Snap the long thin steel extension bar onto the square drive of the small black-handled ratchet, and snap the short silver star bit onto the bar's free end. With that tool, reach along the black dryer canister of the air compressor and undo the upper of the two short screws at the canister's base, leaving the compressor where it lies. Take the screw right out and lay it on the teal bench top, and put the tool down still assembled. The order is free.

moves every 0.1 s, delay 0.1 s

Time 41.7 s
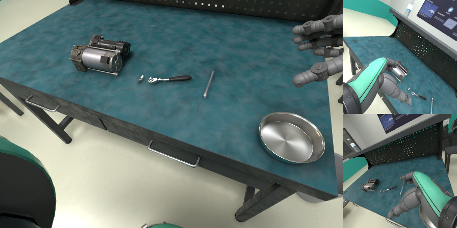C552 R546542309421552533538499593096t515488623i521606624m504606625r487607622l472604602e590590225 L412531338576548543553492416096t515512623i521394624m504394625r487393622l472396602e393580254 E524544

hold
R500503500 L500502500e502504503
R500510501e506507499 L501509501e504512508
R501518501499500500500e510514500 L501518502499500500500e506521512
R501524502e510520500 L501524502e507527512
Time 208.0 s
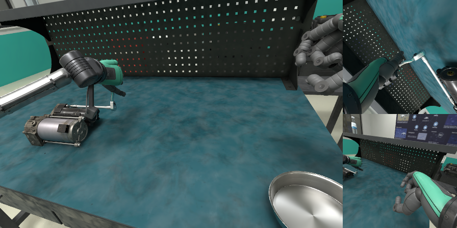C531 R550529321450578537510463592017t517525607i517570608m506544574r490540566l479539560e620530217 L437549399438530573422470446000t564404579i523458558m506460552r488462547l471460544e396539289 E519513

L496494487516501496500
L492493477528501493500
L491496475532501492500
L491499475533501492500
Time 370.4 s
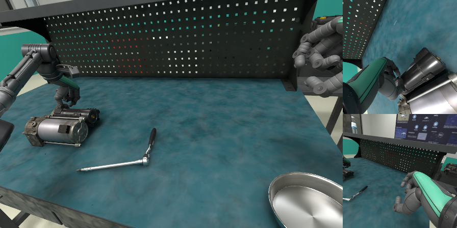C531 R550530322450578537510463592017t517525607i517570608m506544574r490540566l479539560e620531217 L395570397462591483480474406001t519464606i518440607m506457574r490460566l479461559e419535302 E519513

Lm500500497r500500497
Lm500500497r500500497l501499497
Lm500500497
Lt500497498i500503499m500500497r500500497
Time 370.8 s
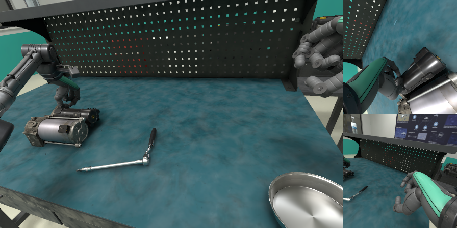C531 R550530322450578537510463592017t517525607i517570608m506544574r490540566l479539560e620531217 L395570397462591483480474406000t519462605i519443606m506457569r490460561l479460555e419535303 E519513

Lt499498499i499502500m500500497r500499497l500500498
Lt500497498i500503499m500500497l500500498
L499500500502500499500t500495497i501504498m500500497r500499497l500500498
L499500500506500498500t500494497m500500497l500499498
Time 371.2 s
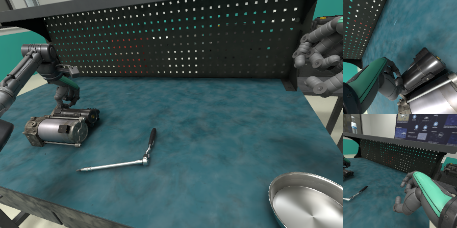C531 R550530322450578537510463592017t517525607i517570608m506544574r490540566l479539560e620531217 L395570398462591484480475405000t519462605i519444607m506457565r490459558l479460553e417536302 E519513

L499500499509500498500t500493496i501505497m500499498r500499498
L499499499512499497500
L499499499513499496500t500491496i501507496m500499499r500499499l500499499
L499499499514500496500m500499499r500498499
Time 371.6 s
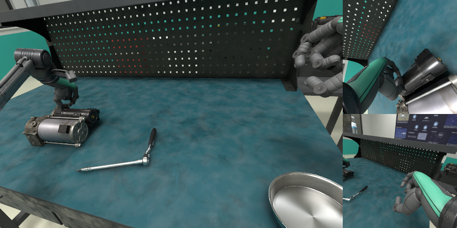C531 R550530322450578537510463592017t517525607i517570608m506544574r490540566l479539560e620531217 L395570398465594497480489403000t518462605i519443607m506456563r490459557l478459551e407543297 E519513

L499499499513500496500
L499499499512500496500e478505481
L499499500510500497500
L499499500507500498500
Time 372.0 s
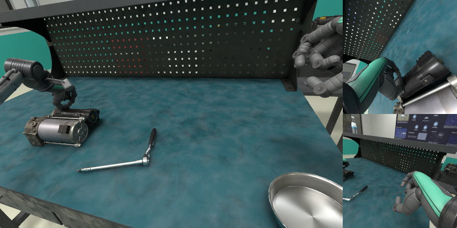C531 R550530322450578537510463592017t517525607i517570608m506544574r490540566l479539560e620531217 L396571398470594515479508403000t519462606i519443607m506455562r490457556l478458551e396548288 E519513

L499499500504500498500
hold
hold
hold
L500500500502500500500t500496498i500504498
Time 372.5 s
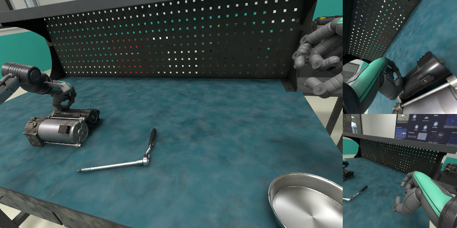C531 R550530322450578537510463592017t517525607i517570608m506544574r490540566l479539560e620531217 L396571398471594519480513403000t519462606i519443607m506455562r490457556l478458551e393549285 E519513

Lt500501500i500501500
L500500500498500500500i500499500
L500501501493500501500t500502500i500498500
L500501501489501502500t500503500i500497500
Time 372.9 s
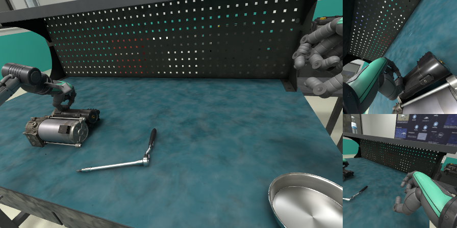C531 R550530322450578537510463592017t517525607i517570608m506544574r490540566l479539560e620531217 L396570398471594519480513403000t519462606i519443608m506455562r490457556l478458551e393549285 E519513

L500501501486501504500t500504500i500496500
L500501501483500505500
L500500501483500504500t500503501
L501500501485500504500
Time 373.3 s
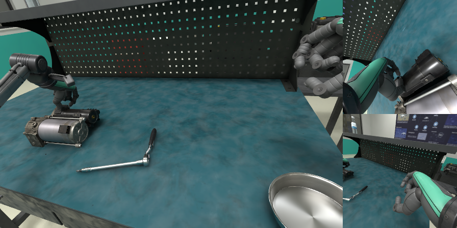C531 R550530322450578537510463592017t517525607i517570608m506544574r490540566l479539560e620531217 L395571398466594500479492403003t519465605i519440607m506455562r490457556l478458551e404545294 E519513

L500500501487500504500m500500501
L500499500492500503500m500501502r500501501l500501501
L500499499t499500500m500501504r500501502
Li499500500m500501506r500501504l500501503
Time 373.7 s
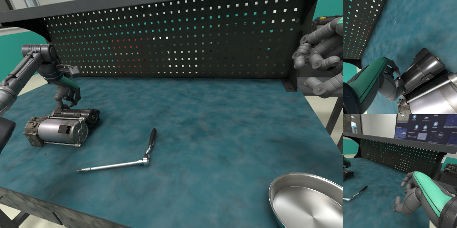C531 R550530322450578537510463592017t517525607i517570608m506544574r490540566l479539560e620531217 L395570397462591482480473406005t519467606i519439607m506455563r490457556l478458551e421533303 E519513

Lt499499500m500501510r500502509l501502507
Lt499495500i500504500l501502508
Li500504501
hold
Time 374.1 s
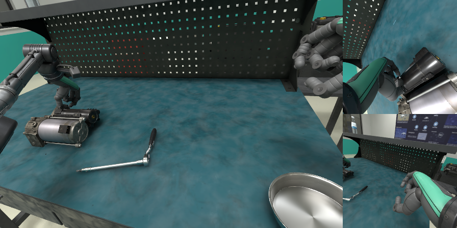C531 R550530322450578537510463592017t517525607i517570608m506544574r490540566l479539560e620531217 L395571397461591482480473406003t518466606i518439607m506457573r491460564l479461557e421534303 E519513

Li500498500
hold
Lt500501499i501503499l500500499
Lt500498497i501508497m500500497r500500498l500500498
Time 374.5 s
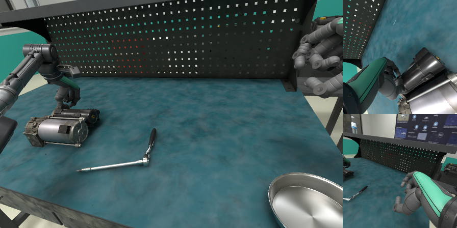C531 R550530322450578537510463592017t517525607i517570608m506544574r490540566l479539560e620531217 L395571397461591482480473406000t518463606i518440608m506457574r490460566l479461560e421534303 E519513

Lt500495496i501511495r500500497l501500497
Lt500497498i501505498m500500497
Lt500498499i500503499m500500497r500500497l501499497
Lt500499499i500502499m500500497r500500497
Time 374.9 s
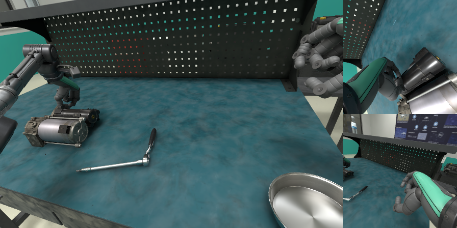C531 R550530322450578537510463592017t517525607i517570608m506544574r490540566l479539560e620531217 L395571397461591482480473406000t518463605i519444607m506457571r491460563l479461557e421534303 E519513

Lm500500497l500500498
L499500500502500499500t500497499i500504499m500500497r499500497l500500498
L499499500505500498500t501496499i501504499m500500497l500500498
L499499499509500498500t500497499m500500497r500499497l500499498
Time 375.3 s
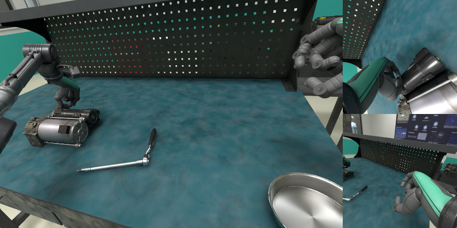C531 R550530322450578537510463592017t517525607i517570608m506544574r490540566l479539560e620531217 L395571398462591483480474406000t518464605i519445607m506457568r490460560l479461555e419535303 E519513

L499499498513500497500t501496498m500500497r500499498l500499498
L499499498515500496500t501495498i501505497
L500499498515500495500t501494498i501506497m500499498r500499499l500499499
L501499498514500495500t500493497i501507496l500499499
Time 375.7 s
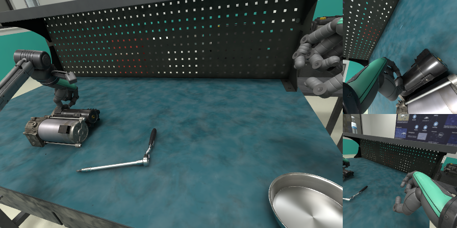C531 R550530322450578537510463592017t517525607i517570608m506544574r490540566l479539560e620531217 L395571398465594499479492403000t518463605i519445608m506457564r490459557l479460552e404545295 E519513

L501499498513500496500t500492496r500499499
L501499499511500497500m500499499r499499499l500499499
L502499499508500497500t501496498i501505497
L501499499505500498500t500498499i500503498r500499499
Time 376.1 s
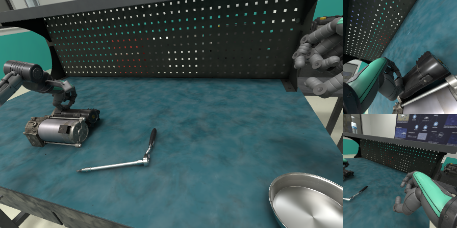C531 R550530322450578537510463592017t517525607i517570608m506544574r490540566l479539560e620531217 L396571398471594519479513403000t518463605i519445608m506455563r490458556l478458551e393550285 E519513

Lr500499500
L500500500m500500501
Lt501496499i501504499l501500501
hold
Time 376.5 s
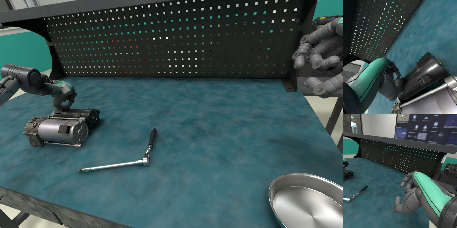C531 R550530322450578537510463592017t517525607i517570608m506544574r490540566l479539560e620531217 L396570398472594522479516404000t518463606i519445607m506455563r490457556l478458551e392550284 E519513

hold
L501501500498500501500
L502501500495500501500l500501500
L503501500491500502500t500498499m500501501r500501501l500501501
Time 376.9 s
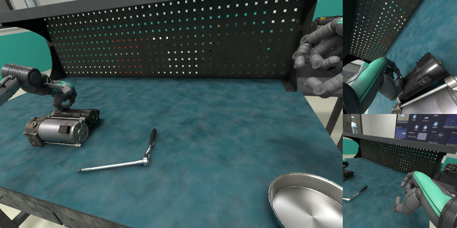C531 R550530322450578537510463592017t517525607i517570608m506544574r490540566l479539560e620531217 L397570398472594521479515403000t518463606i519445608m506455563r490457556l478458551e393550285 E519513

L503501500488500503500i500503498
L504501500486500504500m500501502
L504500500485500504500t501497499r500500501
L504500500486500504500t501496498
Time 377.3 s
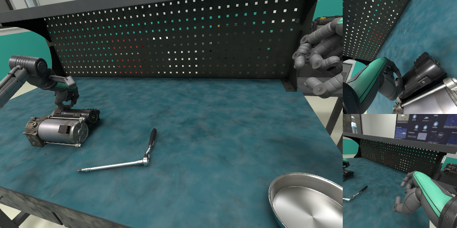C531 R550530322450579537510463592017t517525607i517570608m506544574r490540566l479539560e620531217 L398571397468595505479498402000t517463606i519445608m506456564r490458557l478459552e400548292 E519513

L503500500487500504500i501504497m500499499r500500499
L502500500489500503500i501505497r500499499l500500499
L502500499493500503500m500499498r500499498
L501499499497500502500i501504498l500499499
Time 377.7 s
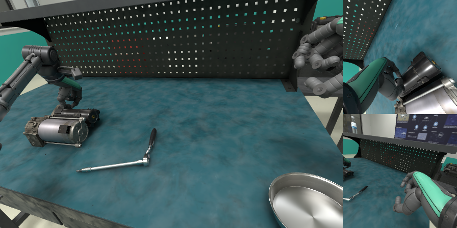C531 R550530322450579537510463592017t517525607i517570608m506544574r490540566l479539560e620531217 L399571397464592486480478405000t518463606i519445608m506455564r490458557l478459552e413541300 E519513

Lt500498499i500503499m500501500r499500500l501500500
L499500500500500500500i500502499m500501502r500501502l501500501
Lm500501503r500501503l501501502
L500500500m500500503l501501502
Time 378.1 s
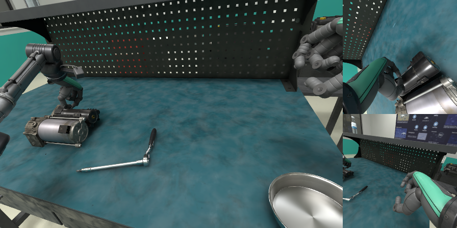C531 R550530322450578537510463592017t517525607i517570608m506544574r490540566l479539560e620531217 L399571396462591483480475405000t518463606i519445608m507456564r490457557l478459552e416539301 E519513

Lr500501502l500501502
Lt500499499
Lt500499500i500501500m500500499r500500499l500500499
Lt500501500i500499500l500499499
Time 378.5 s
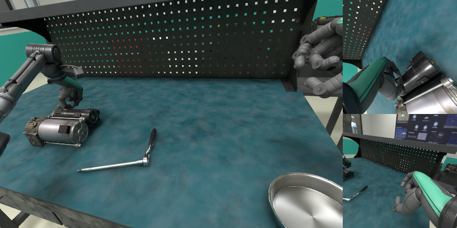C531 R550530322450578537510463592017t517525607i517570608m506544574r490540566l479539560e620531217 L399571396462591483480475405000t518463606i519445608m507456567r490459560l478460554e416539301 E519513

Li500498500
Lt500502500i500497500
Lt500503500i499497500
Lt500504500i499495500m500500501r500500501
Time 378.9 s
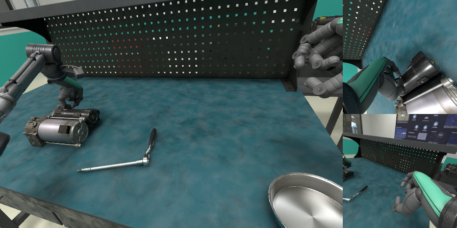C531 R550530322450578537510463592017t517525607i517570608m506544574r490540566l479539560e620531217 L399571396462591483480475405001t518465606i519442608m507456566r490458559l478459553e416539301 E519513

L500499499t500503500m500501504r500501504l501502503
Lm500500506r500501505
Lm500500506r500501505l500500502
Lm500500505r500501503l500500502
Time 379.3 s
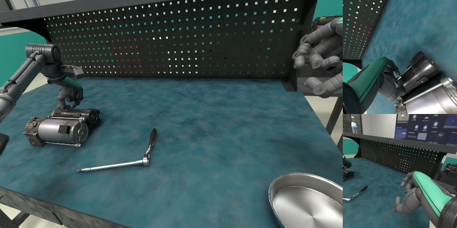C531 R550530322450578537510463592017t517525607i517570608m506544574r490540566l479539560e620531217 L399571396462591483480475405005t518468606i518438608m507457571r490459563l479461556e415539301 E519513

L499499500m500500502r500500502
Lm500500502r500500502
L498500500499500500500l500500502
L497500501
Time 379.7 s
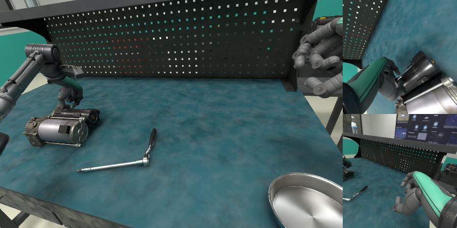C531 R550530322450578537510463592017t517525607i517570608m506544574r490540566l479539560e620531217 L398571396462591483480474405005t518468606i518438608m507457574r490460565l478461557e416539301 E519513

L497500501
L497500500499500501500l501500501
hold
hold
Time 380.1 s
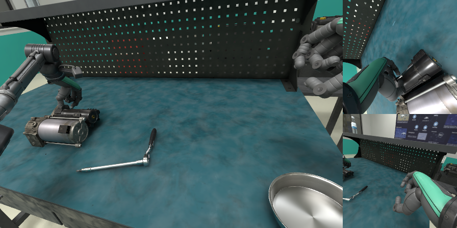C531 R550530322450578537510463592017t517525607i517570608m506544574r490540566l479539560e620531217 L397571397462591482480473406005t518468606i518438608m507457574r490460566l479461559e418537302 E519513

hold
L500500500
L500502499
L500503499
L499503499t500500501
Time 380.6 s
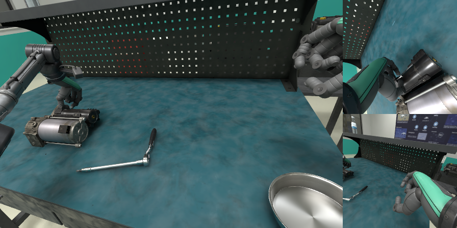C531 R550530322450578537510463592017t517525607i517570608m506544574r490540566l479539560e620531217 L397571397461590482480473406005t518468606i518438608m507457574r490460566l479461559e418537302 E519513

L499503499t500496501i500505500
hold
Li501505500
Li501505500
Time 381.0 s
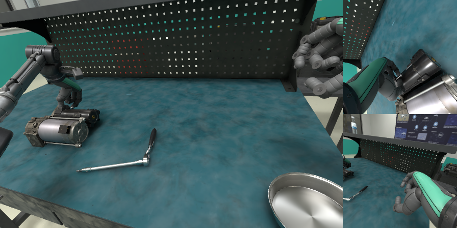C531 R550530322450578537510463592017t517525607i517570608m506544574r490540566l479539560e620531217 L397571396461590482480473406001t517465605i518441608m507457574r490460566l479461559e417538302 E519513

Li501505500
Lt501499501i500505499
Lt501498501i500500499
Lt501498501
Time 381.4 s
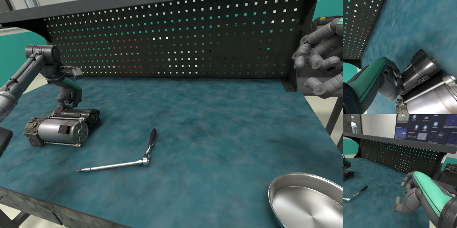C531 R550531322450578537510463592017t517525607i517570608m506544574r490540566l479539560e620531217 L397571397461591482480473406000t517463605i519445608m507457574r490460566l479461559e417538302 E519513

Lt501498501i500499500
Lt501498501
Lt501498501
Lt501502501
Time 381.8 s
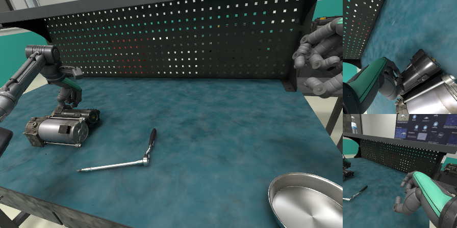C531 R550530322450578537510463592017t517525607i517570608m506544574r490540566l479539560e620531217 L397571396461590482480473406000t517461605i519444608m507457574r490460566l479461559e417538302 E519513

Lt501501500i500503498m500500499r500500499
Lt501498499i501505497m500500497r500500497l500500497
L499503499
Lm500500497r500500497
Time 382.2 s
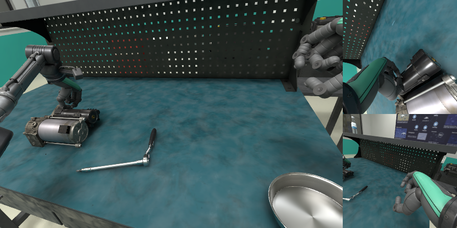C531 R550530322450578537510463592017t517525607i517570608m506544574r490540566l479539560e620531217 L397572396461590482480473406000t517461604i519446607m507457573r490460565l479461559e417538302 E519513

Li500503499m500500497r500500497l501499498
Lm500500497r500500497l501499498
Lm500500497r500500497l501499498
Lm500500497r500500497l500500498
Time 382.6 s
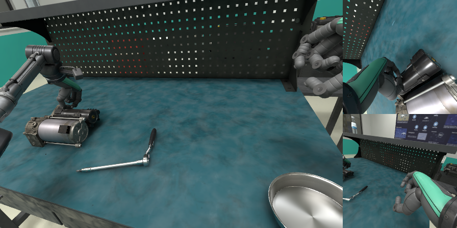C531 R550530322450578537510463592017t517525607i517570608m506544574r490540566l479539560e620531217 L397572396461590482480473406000t517460604i519446607m507456569r490460561l479460555e417538302 E519513

hold
L499502500m500500497r500499497l500500498
L499501500
L500501500m500500497l500499498
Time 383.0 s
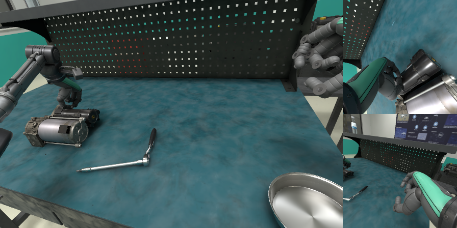C531 R550530322450578537510463592017t517525607i517570608m506544574r490540566l479539560e620531217 L397572396461590482480473406000t517460604i519446607m507456566r490460559l479460553e417538302 E519513

L501500499
L503500499m500499498r499499499
L504500499
L505500498r499498499
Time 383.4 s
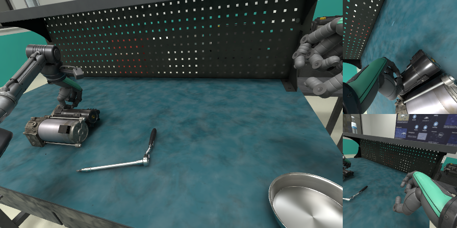C531 R550530322450578537510463592017t517525607i517570608m506544574r490540566l479539560e620531217 L398571396461590482480473406000t517460604i519446607m507456563r490458557l479459551e417538302 E519513

L506500498t501499500i500501500m500500501r500499500l500500501
L507500498m500500503r500500502l500500502
L508500498m500501504r500501503l500501502
L508499498t501499500l501501502
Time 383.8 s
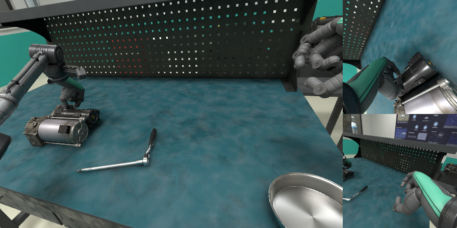C531 R550530322450578537510463592017t517525607i517570608m506544574r490540566l479539560e620531217 L401571395461590482480473406000t517460605i519446608m507456565r490458558l478459552e415540301 E519513

L507497497l501501502
L507494497
L508490497
L508488498m500500501r500500501
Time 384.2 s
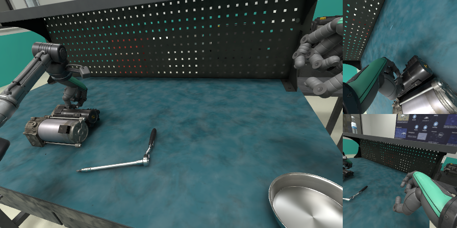C531 R550530322450578537510463592017t517525607i517570608m506544574r490540566l479539560e620531217 L404570394461590482480473406000t518461605i519446608m507456567r490458559l479460554e415541301 E519513

L508489498
L507491498
L504493498
L502496499
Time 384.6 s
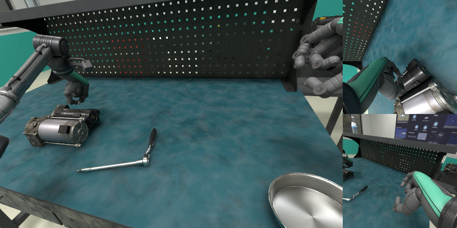C531 R550530322450578537510463592017t517525607i517570608m506544574r490540566l479539560e620531217 L408565394461590482480473406000t518461605i519446608m507457567r490458560l479460555e415540301 E519513

hold
hold
L500499499
hold
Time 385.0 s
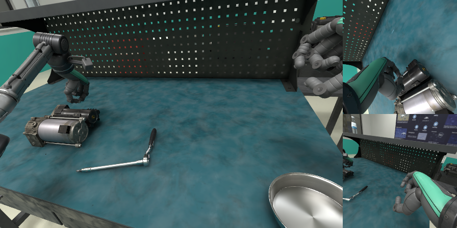C531 R550530322450578537510463592017t517525607i517570608m506544574r490540566l479539560e620531217 L408565393461590482480473406000t518461605i519446608m507457567r490458560l479460555e415540301 E519513

hold
L504500497501500499500t499499499
L508500493502501498500
L514501487503501498500
